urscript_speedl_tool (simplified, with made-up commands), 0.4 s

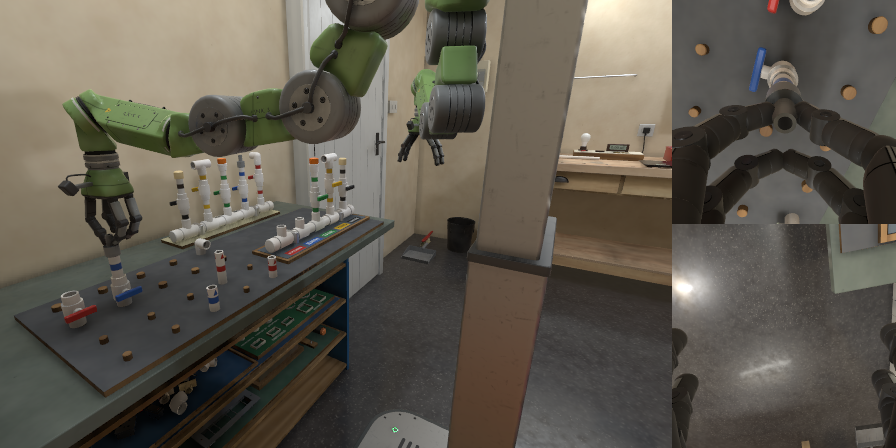R 301 169 1243, 0 100 0, -74 0 67, 126, tips 18 -74 147, 18 74 147, -18 74 147, -18 -74 147. L -478 250 696, -2 100 -1, -95 -1 31, 9, tips 19 12 147, 18 -12 145, -18 -6 143, -18 5 144. Base. Camera 417, 0 31 95, 100 2 0

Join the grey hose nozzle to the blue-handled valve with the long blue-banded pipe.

right: speedl(in_tool([-0.001, -0.001, 0.000, 0.00, 0.00, 0.00]), a=5)
right: rq_move(0)
right: set_thumb([0.000, 0.000, 0.000])
right: set_index([0.000, 0.000, 0.000])
right: set_middle([0.000, 0.000, 0.000])
right: set_ring([0.000, 0.000, 0.000])
left: speedl(in_tool([-0.001, -0.003, 0.011, 0.00, 0.00, 0.00]), a=5)
left: rq_move(255)
left: set_thumb([0.000, 0.000, 0.000])
left: set_index([0.000, -0.002, 0.004])
left: set_middle([0.000, 0.000, 0.000])
left: set_ring([0.000, 0.000, 0.000])
set_base([0.000, 0.000, 0.000])
